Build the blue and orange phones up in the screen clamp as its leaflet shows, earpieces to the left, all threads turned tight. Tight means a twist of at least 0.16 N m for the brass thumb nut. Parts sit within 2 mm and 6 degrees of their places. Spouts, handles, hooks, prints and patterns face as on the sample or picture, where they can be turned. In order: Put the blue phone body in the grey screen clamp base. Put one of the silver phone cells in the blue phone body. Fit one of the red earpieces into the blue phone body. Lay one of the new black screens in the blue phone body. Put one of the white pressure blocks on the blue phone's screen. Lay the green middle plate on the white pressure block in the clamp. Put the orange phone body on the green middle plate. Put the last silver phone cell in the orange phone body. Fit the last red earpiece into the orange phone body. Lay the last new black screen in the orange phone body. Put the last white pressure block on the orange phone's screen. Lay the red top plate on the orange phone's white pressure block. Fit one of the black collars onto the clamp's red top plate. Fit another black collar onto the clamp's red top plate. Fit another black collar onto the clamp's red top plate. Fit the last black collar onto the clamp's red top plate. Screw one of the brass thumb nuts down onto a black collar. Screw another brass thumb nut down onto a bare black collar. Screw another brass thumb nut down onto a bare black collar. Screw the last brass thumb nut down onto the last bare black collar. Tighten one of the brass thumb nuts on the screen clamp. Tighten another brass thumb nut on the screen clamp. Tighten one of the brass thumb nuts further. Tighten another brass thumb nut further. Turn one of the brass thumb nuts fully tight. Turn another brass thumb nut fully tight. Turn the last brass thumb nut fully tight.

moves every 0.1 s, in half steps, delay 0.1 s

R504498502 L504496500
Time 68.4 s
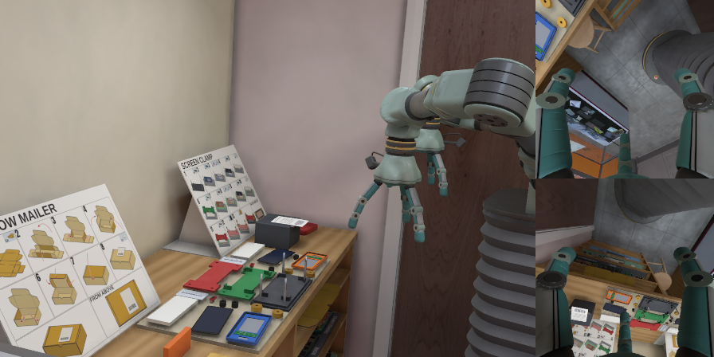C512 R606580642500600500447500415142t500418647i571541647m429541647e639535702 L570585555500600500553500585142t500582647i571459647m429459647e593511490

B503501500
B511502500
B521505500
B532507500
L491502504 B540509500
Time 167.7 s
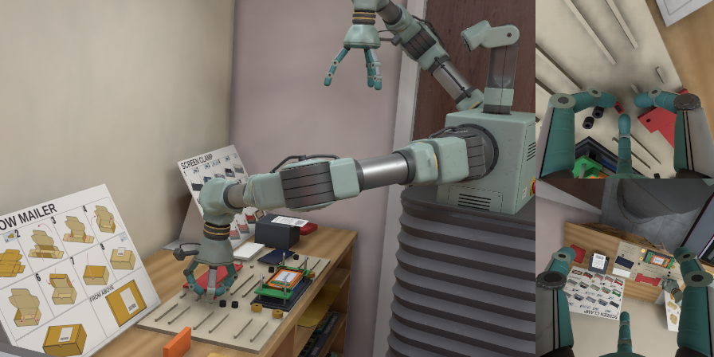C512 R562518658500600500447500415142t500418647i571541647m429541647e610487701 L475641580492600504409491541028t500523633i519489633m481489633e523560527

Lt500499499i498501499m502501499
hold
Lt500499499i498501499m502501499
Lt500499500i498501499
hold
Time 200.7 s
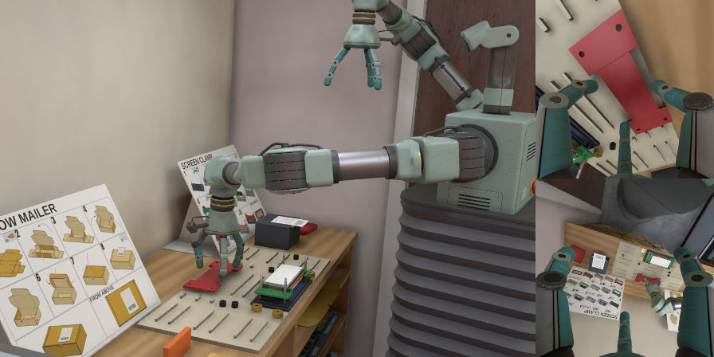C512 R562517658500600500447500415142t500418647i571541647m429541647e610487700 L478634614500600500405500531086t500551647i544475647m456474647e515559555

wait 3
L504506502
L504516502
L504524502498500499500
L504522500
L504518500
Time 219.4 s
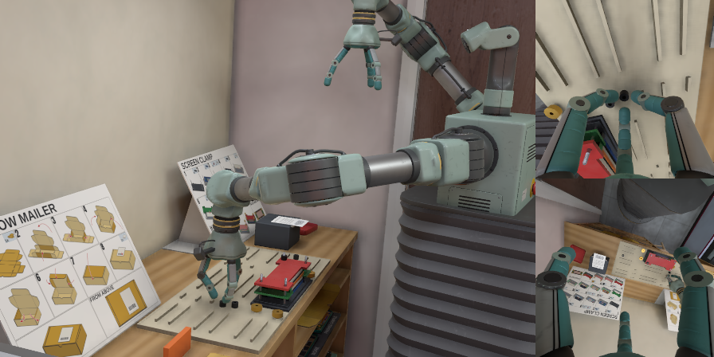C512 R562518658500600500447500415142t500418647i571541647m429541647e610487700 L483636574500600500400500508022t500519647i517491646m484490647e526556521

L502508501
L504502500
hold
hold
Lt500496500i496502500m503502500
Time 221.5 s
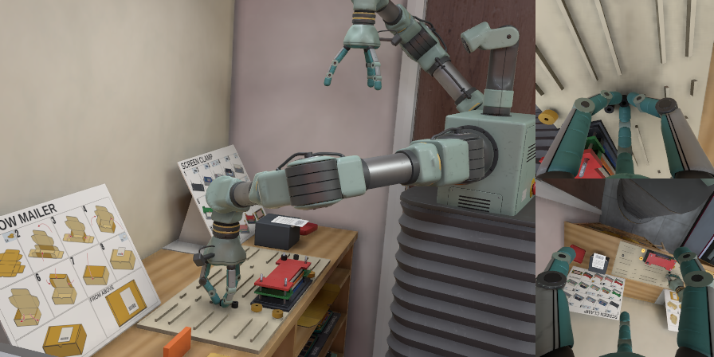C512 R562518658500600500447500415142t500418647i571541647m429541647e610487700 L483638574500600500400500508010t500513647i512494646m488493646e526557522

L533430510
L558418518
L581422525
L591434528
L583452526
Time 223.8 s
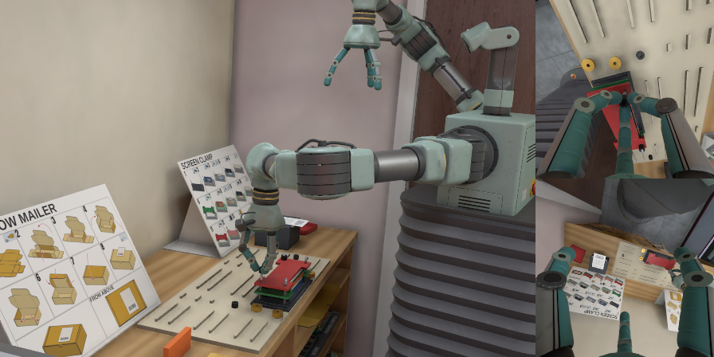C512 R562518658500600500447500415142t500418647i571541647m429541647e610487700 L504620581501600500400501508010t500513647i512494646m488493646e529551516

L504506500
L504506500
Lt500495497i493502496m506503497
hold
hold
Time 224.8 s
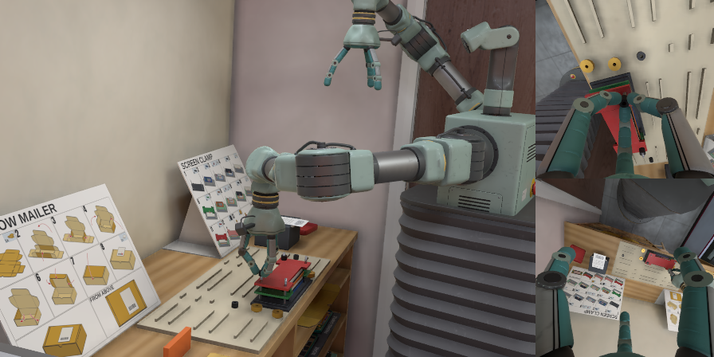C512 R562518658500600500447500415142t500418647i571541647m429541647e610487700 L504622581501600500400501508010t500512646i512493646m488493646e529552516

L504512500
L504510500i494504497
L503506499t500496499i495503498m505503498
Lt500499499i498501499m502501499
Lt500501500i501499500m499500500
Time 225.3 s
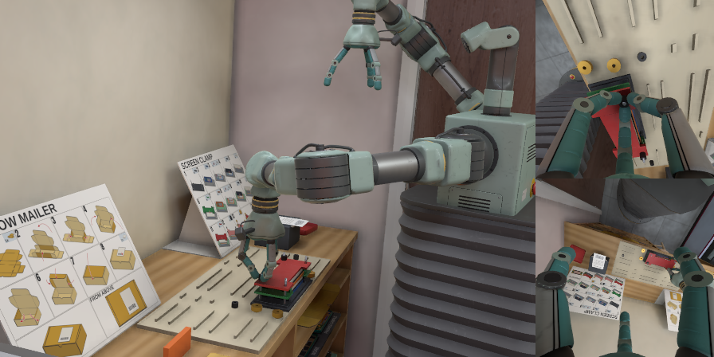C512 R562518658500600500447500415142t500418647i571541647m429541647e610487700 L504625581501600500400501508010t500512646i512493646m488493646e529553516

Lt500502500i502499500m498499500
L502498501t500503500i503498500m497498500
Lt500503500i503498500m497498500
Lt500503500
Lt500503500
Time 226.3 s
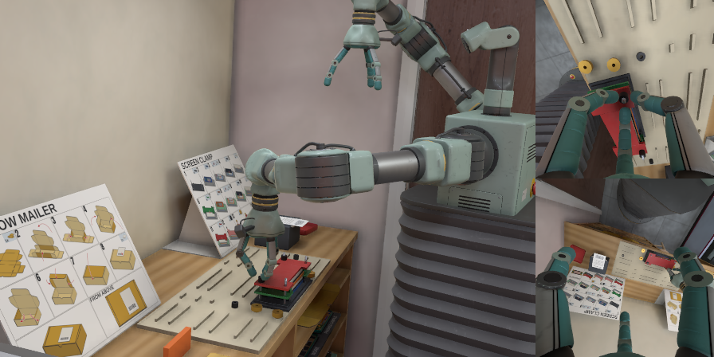C512 R562518658500600500447500415142t500418647i571541647m429541647e610487700 L504623581500600500400500508021t500518646i516490646m484491646e529552516

L445520470
L438550467
L447560471
L466552483
L486534493
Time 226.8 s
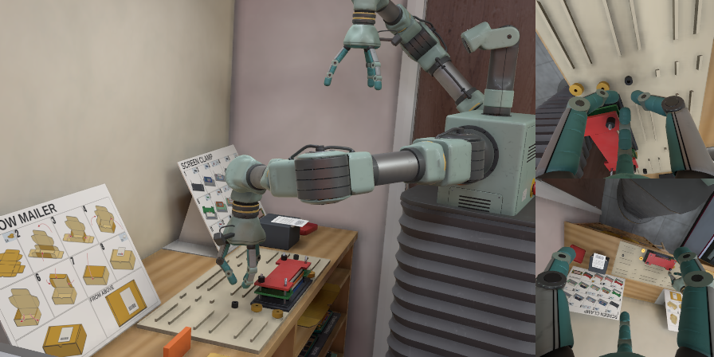C512 R562518658500600500447500415142t500418647i571541647m429541647e610487700 L492628575500600500400500507021t500519646i516490646m484491646e529554516

L496518498e496504507
Le497500505
hold
hold
hold
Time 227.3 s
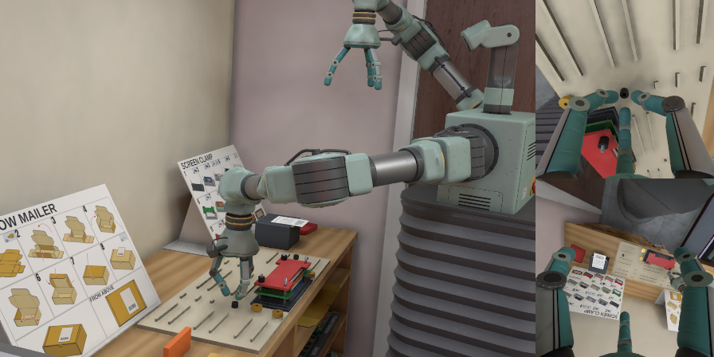C512 R562517658500600500447500415142t500418647i571541647m429541647e610487701 L490633574500600500400500508021t500519646i516490646m484491646e528555517

hold
hold
hold
L504506500
L504516500
L504524500
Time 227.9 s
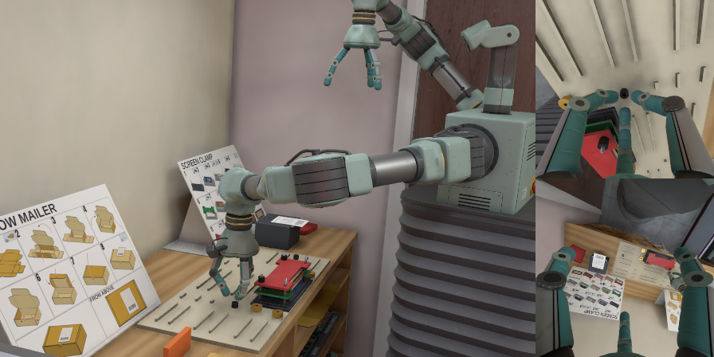C512 R562518658500600500447500415142t500418647i571541647m429541647e610487701 L490634574500600500400500508021t500519646i516490646m484491646e528556517

L502522501
L502516501
L502508501
L504502502
hold
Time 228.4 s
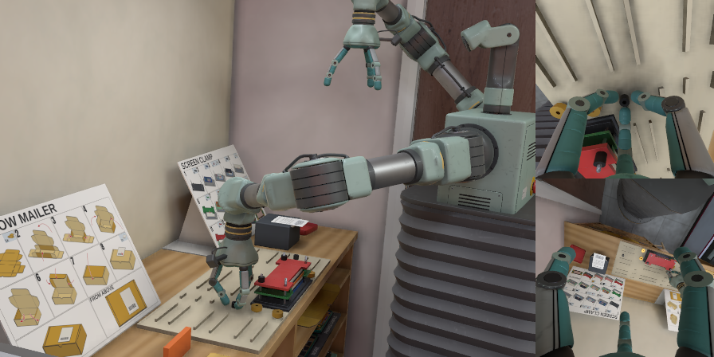C512 R561518658500600500447500415142t500418647i571541647m429541647e610487701 L490639574500600500400500508021t500519646i516490646m484491646e528558518

hold
Lt500497500i498502500m503501500
L503496499t500496500i497502500m504502500
Lm504502500
Lt500496500i497502500m504502500
Lt500496500i497502500m504502500
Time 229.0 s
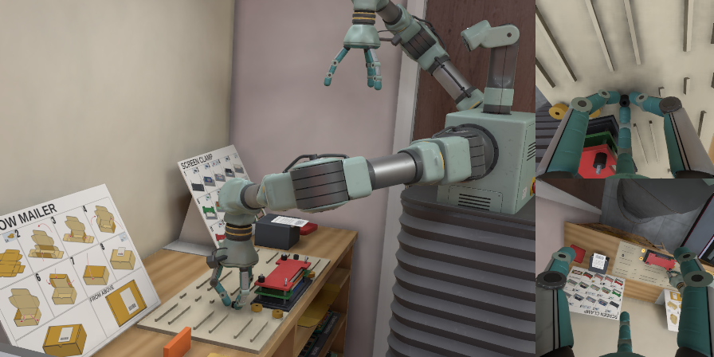C512 R562518658500600500447500415142t500418647i571541647m429541647e610487701 L490639574500600500400500508016t500516646i514492646m486492647e528558518

Li497502500m504502500
Lt500499499i497502498m503502498
Lt500496497i493504496m507504495
hold
Li494503497m506503497
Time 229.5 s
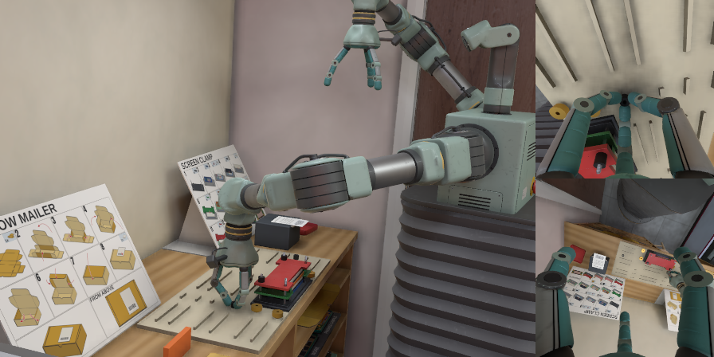C512 R562518658500600500447500415142t500418647i571541647m429541647e610487701 L490639574500600500400500508011t500514646i512493646m489494646e528558518

hold
hold
L504492502
L504486502
L504474502
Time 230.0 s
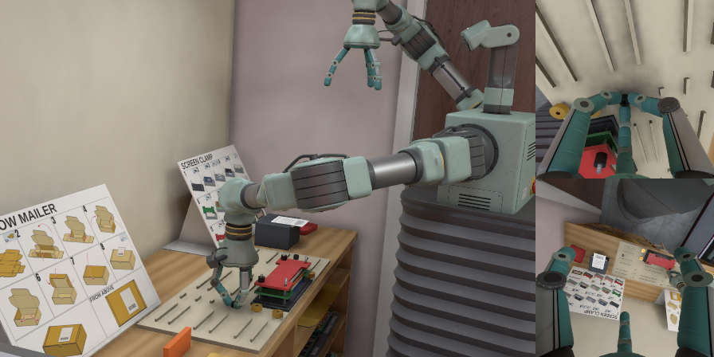C512 R562518658500600500447500415142t500418647i571541647m429541647e610487701 L490639574500600500400500508011t500514646i512493646m489494646e528558518

L506460501
L520436501
L537418503
L558414504
L575422506
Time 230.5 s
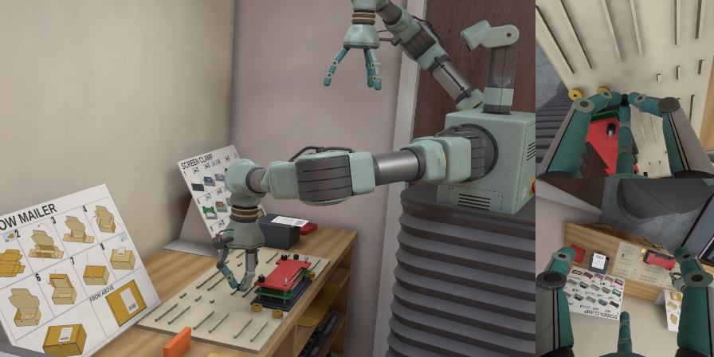C512 R561518658500600500447500415142t500418647i571541647m429541647e610487701 L494627574500600500400500508011t500514646i512493646m489494646e530554515

L590434507
L596446510
L591462510
L580478506
L552502504
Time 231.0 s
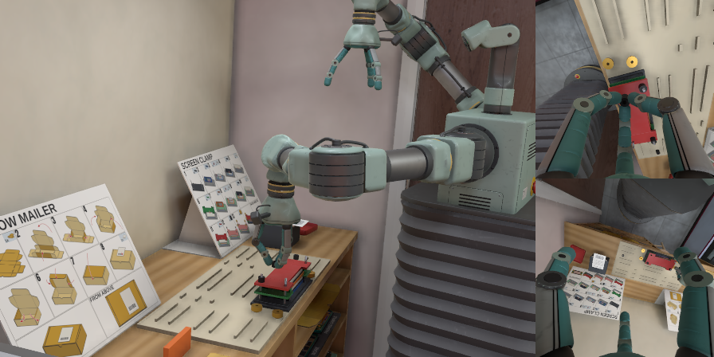C512 R562517658500600500447500415142t500418647i571541647m429541647e610487701 L513614576499600500400499508011t500514646i512493646m489494646e534550509

L528522503
L509526500
L504518502
hold
hold
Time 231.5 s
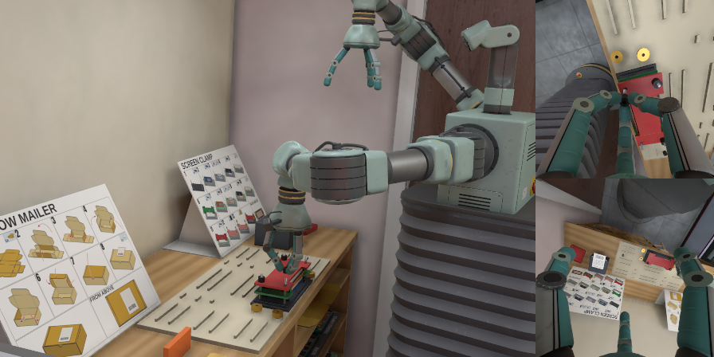C512 R561518658500600500447500415142t500418647i571541647m429541647e610487701 L518618576500600500400500508011t500514646i512493646m489494646e535551508

L503498499
hold
hold
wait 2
L504498502
L503502504
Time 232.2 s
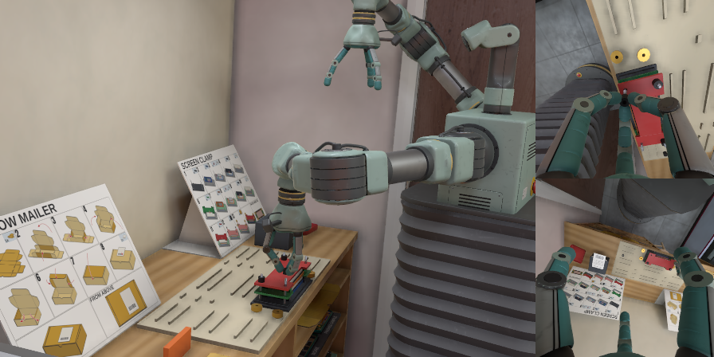C512 R562518658500600500447500415142t500418647i571541647m429541647e610487701 L518619576500600500400500508011t500514646i512493646m489494646e535551508

L504506504
L504510502
L504510500e496498503
L503508499
L502504501
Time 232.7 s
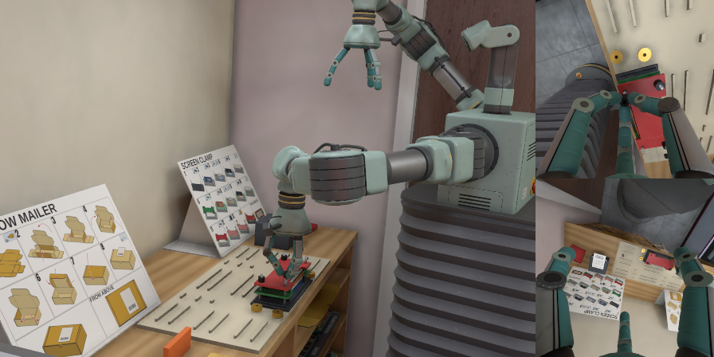C512 R562518658500600500447500415142t500418647i571541647m429541647e610487701 L518621576500600500400500508011t500514646i512493646m489494646e535552509

L502504501
L504504502
L504506500
Li494504497
hold
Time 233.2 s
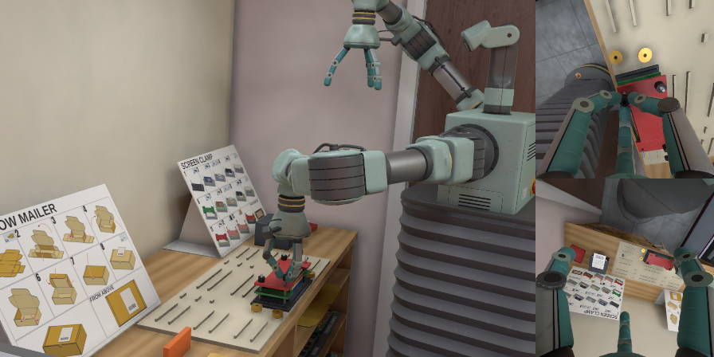C512 R562518658500600500447500415142t500418647i571541647m429541647e610487700 L518622576500600500400500508011t500514646i512493646m489494646e534552509

hold
L502496501
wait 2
L504502502
L504506502
L504512500
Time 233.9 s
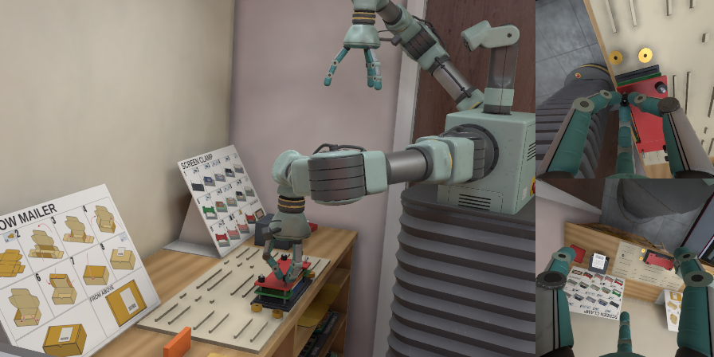C512 R562518658500600500447500415142t500418647i571541647m429541647e610487700 L518623576500600500400500508011t500514646i512493646m489494646e534552509

L503512499
L503510499
Lt500497499i496503497m504503498
Lt500499499i498501499m501501499
Lt500501500i501500500m499500500
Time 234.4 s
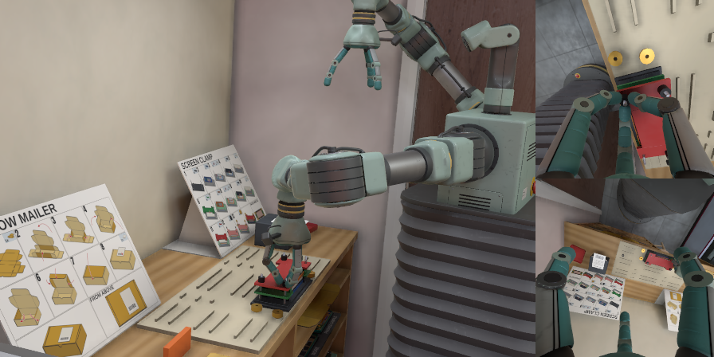C512 R562518658500600500447500415142t500418647i571541647m429541647e610487700 L518626576500600500400500508011t500514646i512494646m489494646e534553509

Lt500502500i502499500m498499500
Lt500503500i503498500m497498500
Lt500503500
Lt500502500i502498500m497498500
Lm497498500
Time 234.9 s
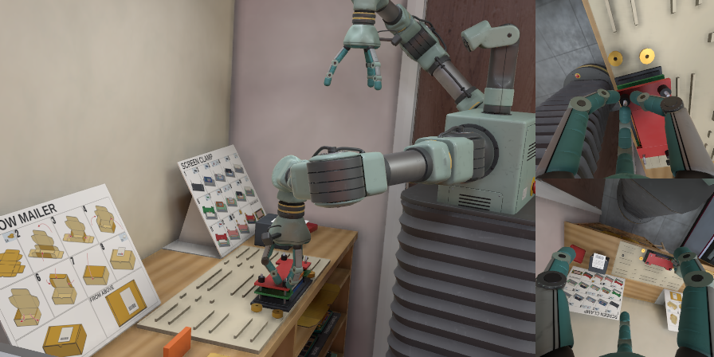C512 R562518658500600500447500415142t500418647i571541647m429541647e610487700 L518626576500600500400500508018t500517646i515492646m486492646e534553509

L504494502m499499500
L504482506500502500500t500500501i500500501
L505470516500506500500
L509464549500516500500
L514468583500528500500
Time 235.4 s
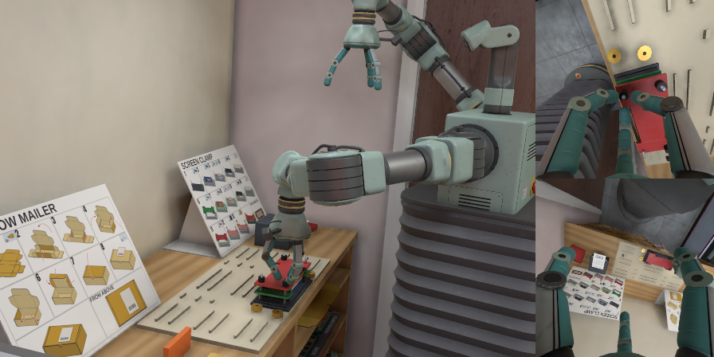C512 R562518658500600500447500415142t500418647i571541647m429541647e610487700 L518623578500600500400500510021t500518647i516491647m484491646e534552510

L516478611500538500500
L519488623500542500500
L519494628500544500500e440494629
L521496629500546500500
L519496628499546502500
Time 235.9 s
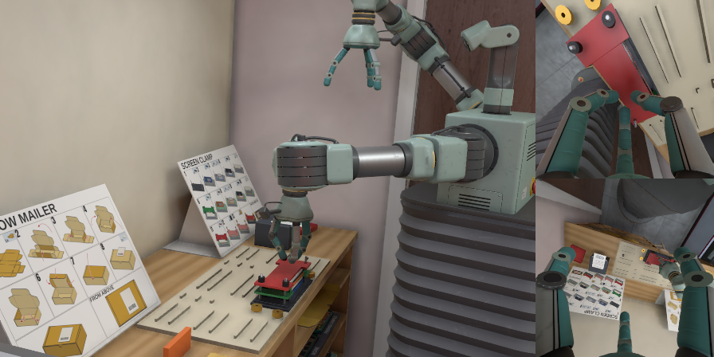C512 R561518658500600500447500415142t500418647i571541647m429541647e610487701 L522619604500600500408500539020t500518647i516491647m484491646e521552531

L521498627499546502500
L521498629502544501500
L521498629502544501500
L519496628502544501500
L519498628500544500500
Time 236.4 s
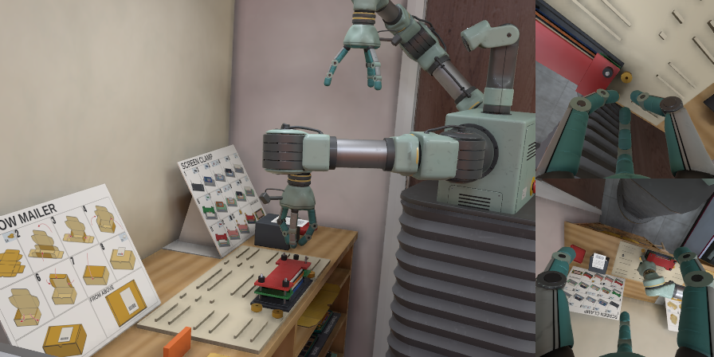C512 R562518658500600500447500415142t500418647i571541647m429541647e610487700 L525620633500600500428500569020t500518647i516491647m484491646e514550562

L520500626500544500500
L519508619500542500500
L515528595502534501500
L512552566502524501500
L506564532
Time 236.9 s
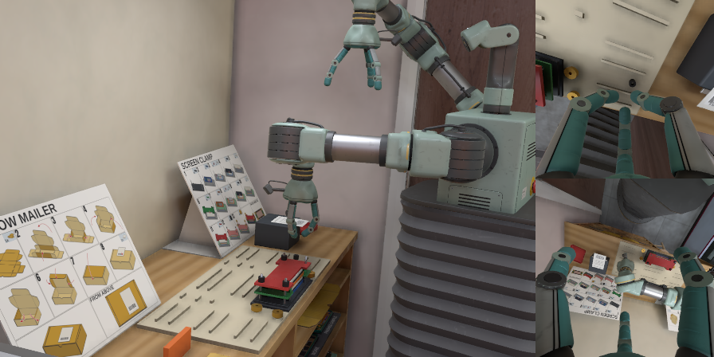C512 R562518658500600500447500415142t500418647i571541647m429541647e610487700 L529623659500600499453501588020t500518647i516491647m484491646e517550590

L503560513502506501500
L500540500
L502522496
hold
hold
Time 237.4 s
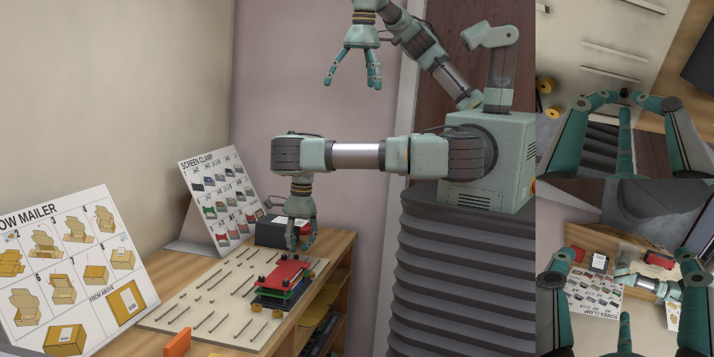C512 R562518658500600500447500415142t500418647i571541647m429541647e610487700 L529634662500600500457500590020t500518647i516491647m484491646e518558595

L503498499
hold
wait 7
L501506498
L502516496
L502524496500498500500
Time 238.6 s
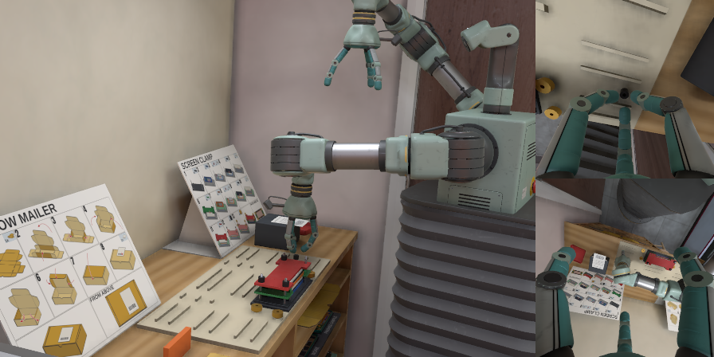C512 R562518658500600500447500415142t500418647i571541647m429541647e610487700 L529634662500600500457500590020t500518647i516491647m484491646e518558595

L501524498
L501516498
L503510499
hold
hold
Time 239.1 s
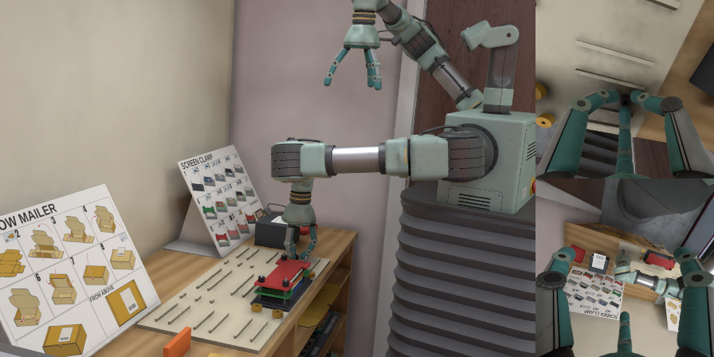C512 R562518658500600500447500415142t500418647i571541647m429541647e610487700 L529639662500600500456500590020t500518647i516491647m484491646e519561595

hold
Lt500494500i495503500m504502501
hold
Lt500494500i495503500m504502500
Lt500494499i495503499m506503499
Lt500497499i496502498m504502498
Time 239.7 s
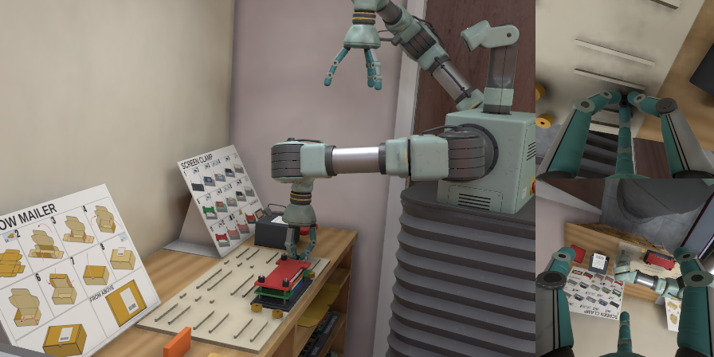C512 R562518658500600500447500415142t500418647i571541647m429541647e610487700 L529639662500600500456500590013t500513647i513493647m487492647e519562595

Lt500494497i492505495m508505496
Li491505495m508505495
hold
Lt500495497i492505496m507504496
hold
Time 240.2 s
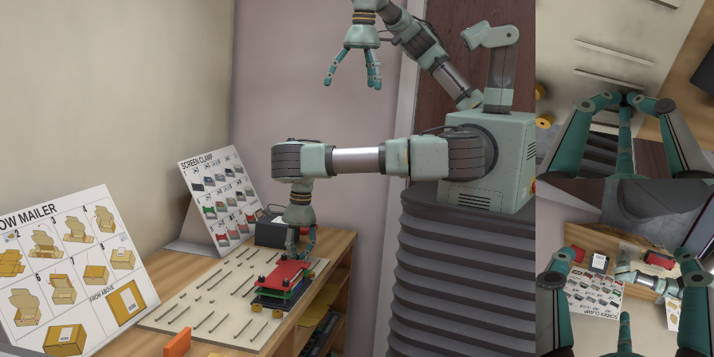C512 R562518658500600500447500415142t500418647i571541647m429541647e610487700 L529639662500600500456500590010t500512647i512493647m488494647e519562595

hold
L503494499
L502488496
L504482484
L504478464
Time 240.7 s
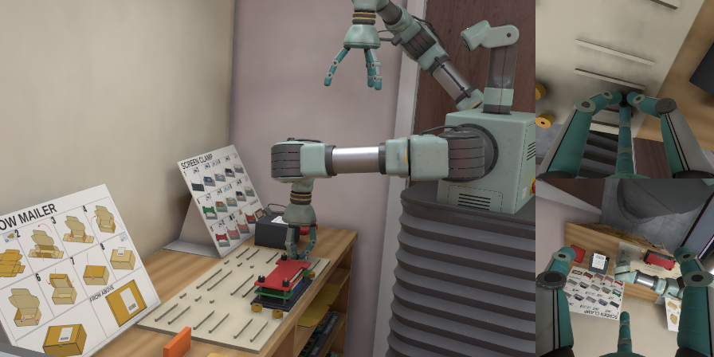C512 R562518658500600500447500415142t500418647i571541647m429541647e610487700 L529639662500600500456500590010t500512647i512493647m488494647e519561594

L505468436
L507458414
L507450401
L510450395m507502497
L510450395
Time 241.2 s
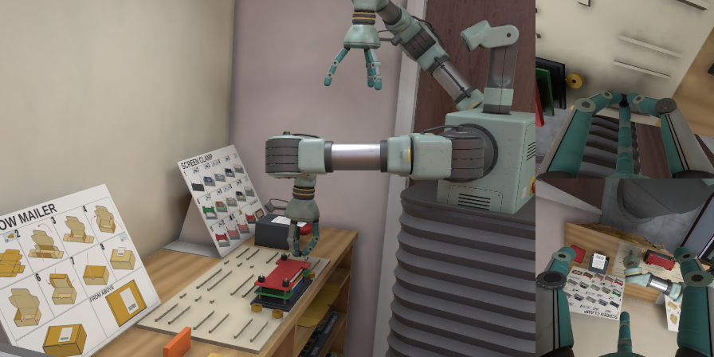C512 R562518658500600500447500415142t500418647i571541647m429541647e610487700 L530632650499600500456499590010t500512647i512493647m488494647e515556580

L510450395
L508452399
L510454404
L508464421
L506474443
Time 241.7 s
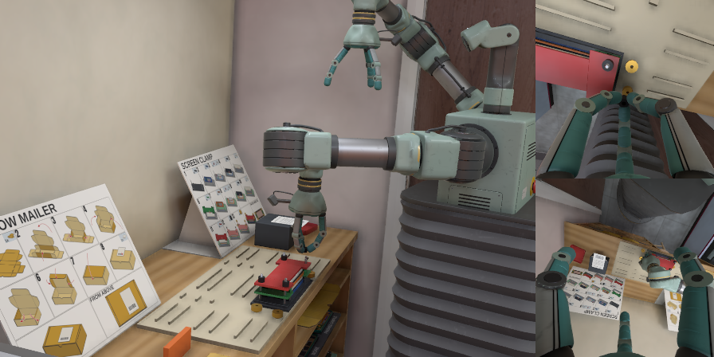C512 R562518658500600500447500415142t500418647i571541647m429541647e610487700 L531621624499600501456499590010t500512647i512494647m488493647e514548557

L504490469498502499500
L504500488
hold
hold
hold
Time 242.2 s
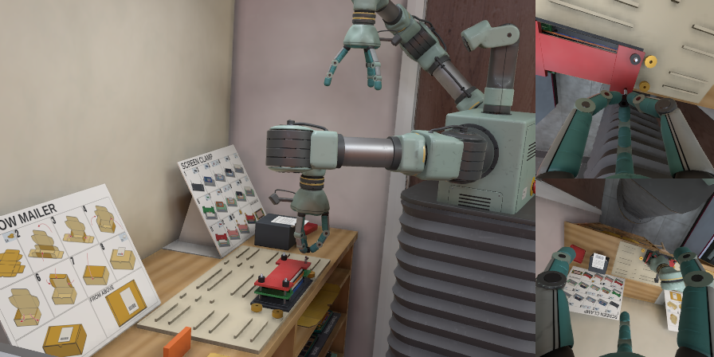C512 R562518658500600500447500415142t500418647i571541647m429541647e610487700 L532618616500600500457500590010t500512647i512494647m488493647e515547549

hold
Lm506504497
hold
hold
hold
